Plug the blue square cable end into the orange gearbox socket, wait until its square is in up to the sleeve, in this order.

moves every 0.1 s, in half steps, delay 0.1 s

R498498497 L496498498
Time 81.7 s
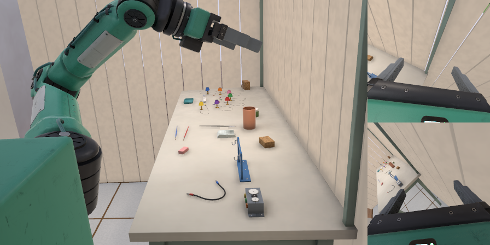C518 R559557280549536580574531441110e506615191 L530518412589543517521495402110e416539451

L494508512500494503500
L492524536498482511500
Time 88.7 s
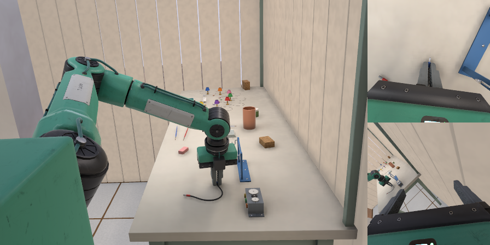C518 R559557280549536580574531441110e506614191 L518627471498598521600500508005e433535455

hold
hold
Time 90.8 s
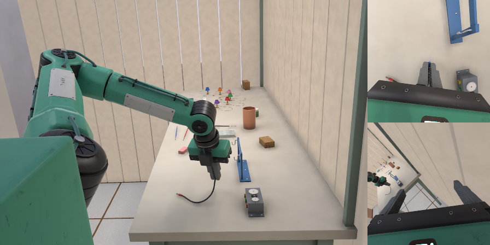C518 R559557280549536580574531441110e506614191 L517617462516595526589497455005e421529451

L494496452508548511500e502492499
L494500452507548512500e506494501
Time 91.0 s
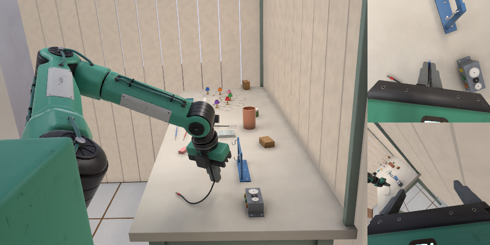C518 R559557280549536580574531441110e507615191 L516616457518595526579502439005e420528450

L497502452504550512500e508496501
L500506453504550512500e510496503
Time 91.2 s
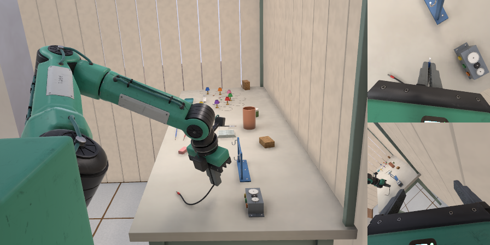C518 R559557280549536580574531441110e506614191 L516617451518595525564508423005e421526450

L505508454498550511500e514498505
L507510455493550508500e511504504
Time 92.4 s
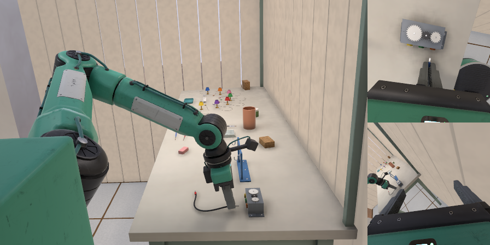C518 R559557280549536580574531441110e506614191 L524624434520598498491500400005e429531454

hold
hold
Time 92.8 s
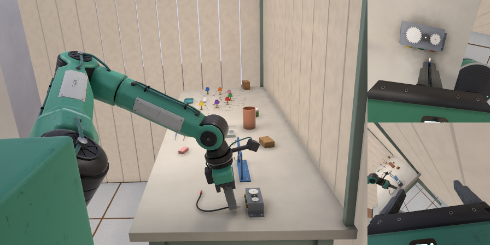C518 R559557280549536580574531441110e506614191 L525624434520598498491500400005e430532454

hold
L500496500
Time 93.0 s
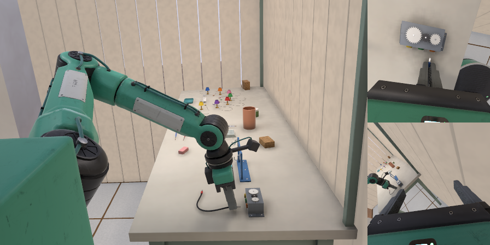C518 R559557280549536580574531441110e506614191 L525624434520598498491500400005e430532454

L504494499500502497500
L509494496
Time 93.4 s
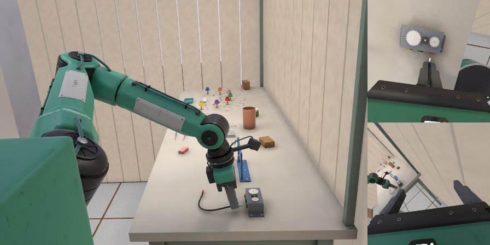C518 R559557280549536580574531441110e506614191 L527623434521598498490500400005e431532454

L508498497
L504498499
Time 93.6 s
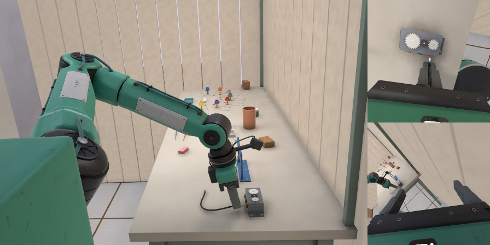C518 R559557280549536580574531441110e506614191 L527623433521598498490500400005e431532454

L504498499
L503498498
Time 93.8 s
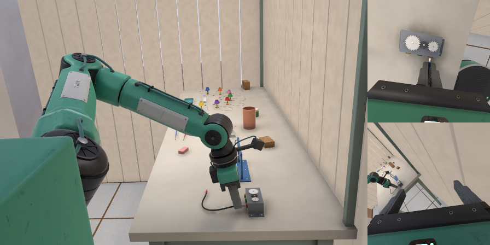C518 R559557280549536580574531441110e506614191 L528623434521598498490500400005e432533454

L503498498
L504498499
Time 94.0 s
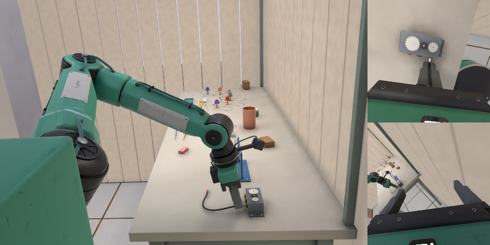C518 R559557280549536580574531441110e506614191 L528623433521598498490500400005e433533455

L504498499
hold
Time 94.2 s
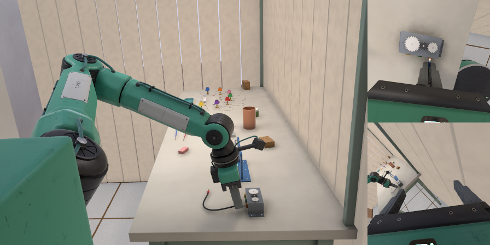C518 R559557280549536580574531441110e506614191 L528623433521598498490500400005e433533455

hold
hold
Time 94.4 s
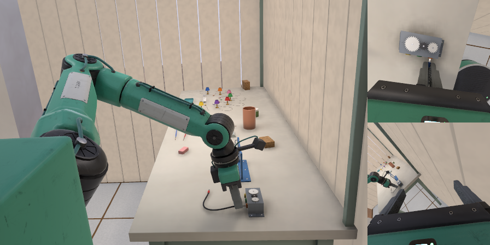C518 R559557280549536580574531441110e506614191 L528623433521598498490500400005e433533455

L500498500
L496498501
L494498499
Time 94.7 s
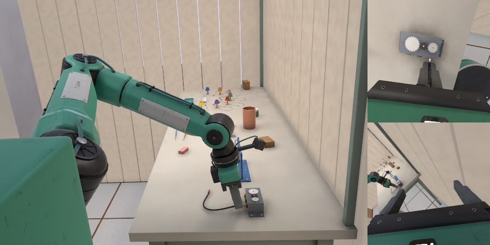C518 R559557280549536580574531441110e506614191 L528623433521598498490500400005e433533455

L494498499
hold
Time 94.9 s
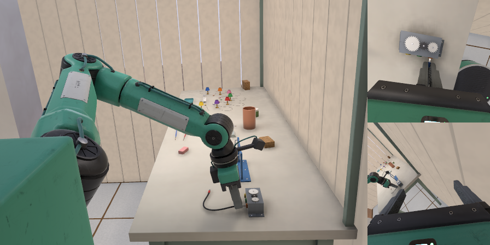C518 R559557280549536580574531441110e506614191 L528623433522598498490500400005e432533454

L499498498
L502498499
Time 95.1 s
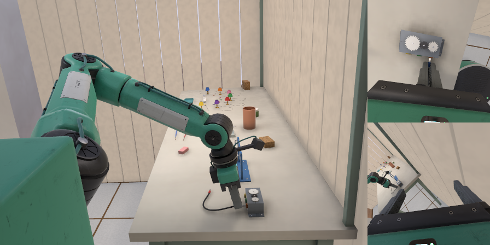C518 R559557280549536580574531441110e506614191 L528623433521598498490500400005e432533454

L503498498
L503498498
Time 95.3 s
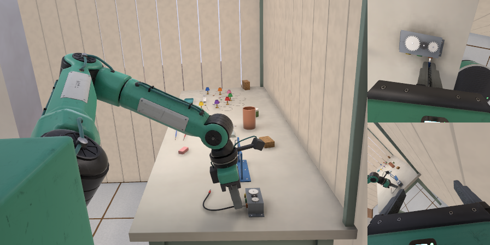C518 R559557280549536580574531441110e506614191 L528624433521598498490500400005e432533455

L504498499
hold
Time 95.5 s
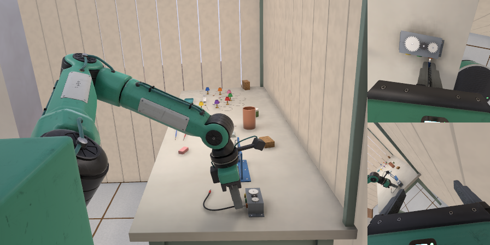C518 R559557280549536580574531441110e506614191 L528623433521598498490500400005e433533455

hold
L500498500
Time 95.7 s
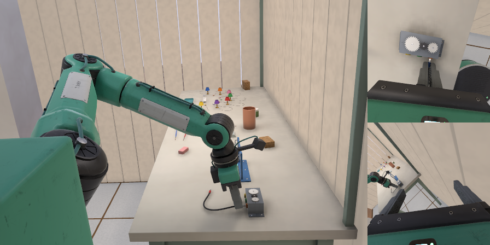C518 R559557280549536580574531441110e506614191 L528623433521598498490500400005e433533455

L496498501
L493500500
hold
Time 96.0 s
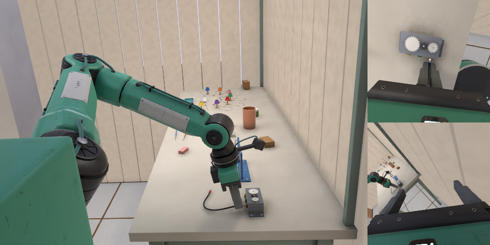C518 R559557280549536580574531441110e506614191 L528623433521598498490500400005e432533454

L497498500
L500496497
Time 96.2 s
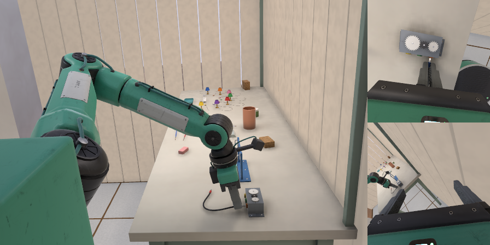C518 R559557280549536580574531441110e506614191 L528624434521598498490500400005e432533454

L503498498
L503498498
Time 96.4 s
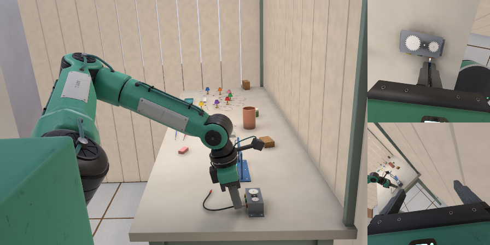C518 R559557280549536580574531441110e506614191 L528624433521598498490500400005e433533455

L504498499
L504498499
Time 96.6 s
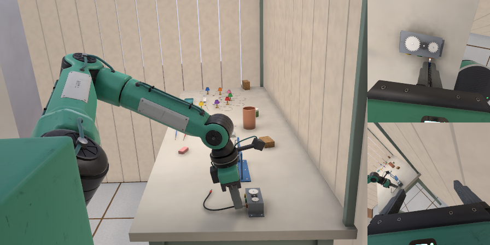C518 R559557280549536580574531441110e506614191 L528623433521598498490500400005e433533455

hold
hold
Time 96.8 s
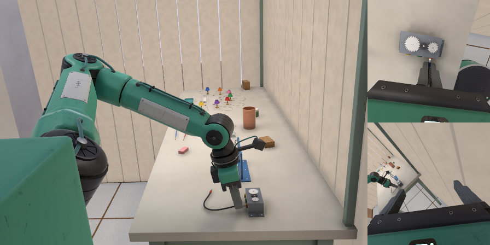C518 R559557280549536580574531441110e506614191 L528623433521598498490500400005e433533455

L502498499493500498500
L500498500487500500500e491512502
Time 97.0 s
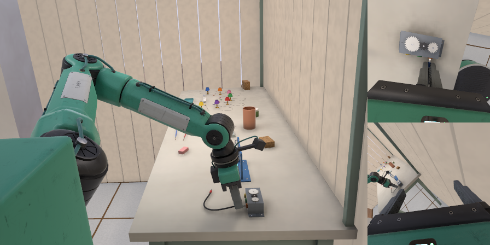C518 R559557280549536580574531441110e506614191 L528623433521598496490498401005e433533455

L498498501487500500500e485536504
L500498500493500500500e478560507
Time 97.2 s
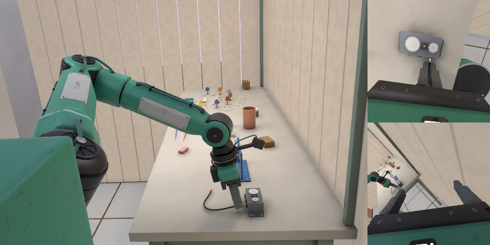C518 R559557280549536580574531441110e506614191 L528623433521598492490494401005e432534455

L499498498496498498500e474574505
L500500497497498500500e485578504
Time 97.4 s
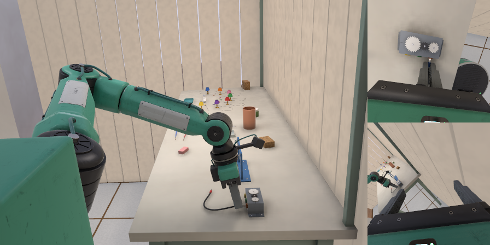C518 R559557280549536580574531441110e507614191 L528623433521597489490491401005e428544455

L502500496e492556503
Le501528502
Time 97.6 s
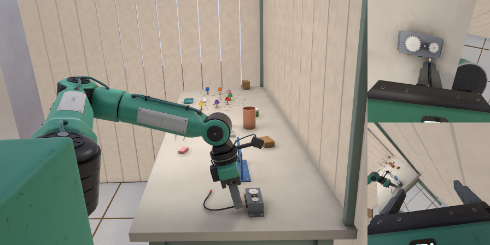C518 R559557280549536580574531441110e507614191 L528623433520597489490491401005e427550456

hold
hold
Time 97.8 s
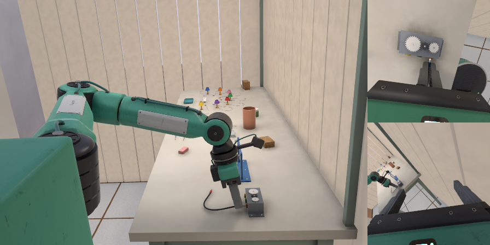C518 R559557280549536580574531441110e507614191 L528623433520597489490491401005e427551456

L499500498509500498500
L498498497518500497500
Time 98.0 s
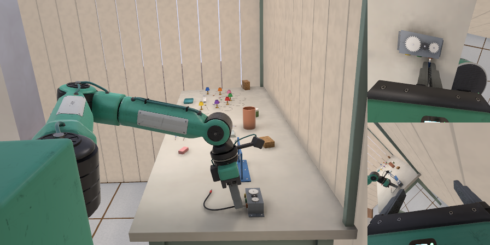C518 R559557280549536580574531441110e507615191 L528623433520597489491491401005e427551456

L498498497523500498500
L498498497523500498500
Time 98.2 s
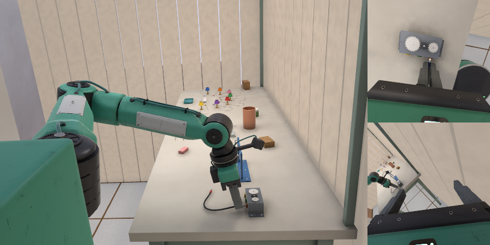C518 R559557280549536580574531441110e507615191 L528623433522598499491501400005e427550456

L498498497520500497500
L498498497518502497500
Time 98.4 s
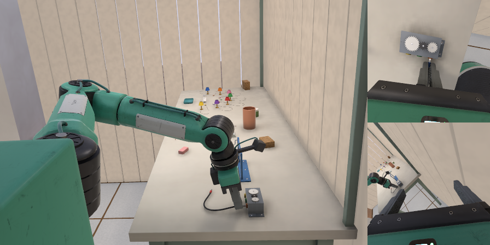C518 R559557280549536580574531441110e507615191 L528623433523597507491509401005e428550456

L500498497512502499500
L502498496
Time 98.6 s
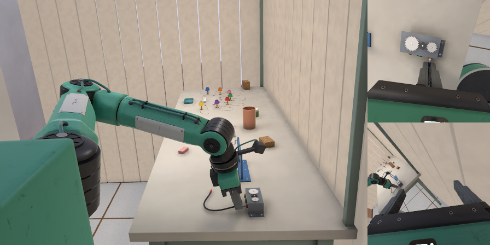C518 R559557280549536580574531441110e507615191 L529623434523596512491514402005e429549456

hold
hold
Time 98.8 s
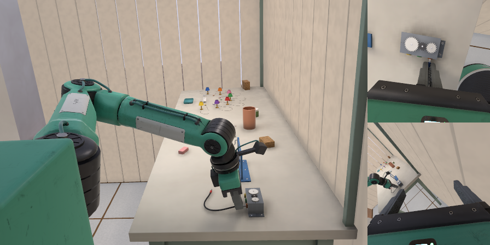C518 R559557280549536580574531441110e507615191 L529623433523597512491515402005e429549456

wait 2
Le508480501
Le513466500
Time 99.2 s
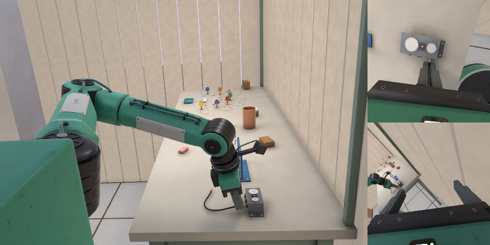C518 R559557280549536580574531441110e507615191 L529623433523597512491515402005e429549456

Le514462499
Le512466499
